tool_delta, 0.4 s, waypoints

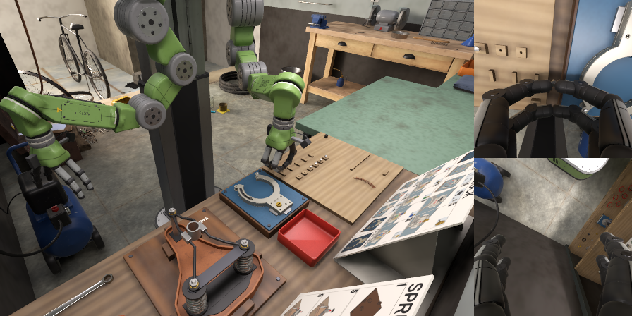R -502 520 584, 0 100 0, 96 0 -28, 126, tips 18 -74 147, 18 74 147, -18 74 147, -18 -74 147. L 135 506 664, 1 100 0, -68 0 -73, 2, tips 19 9 131, 18 -9 131, -18 -6 129, -18 6 129. Base. Camera 1365, 1 58 82, 100 -1 0

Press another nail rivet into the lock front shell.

R500500500 L463584489500499525498t500497498i500505496m500503498r500497498 B500500500
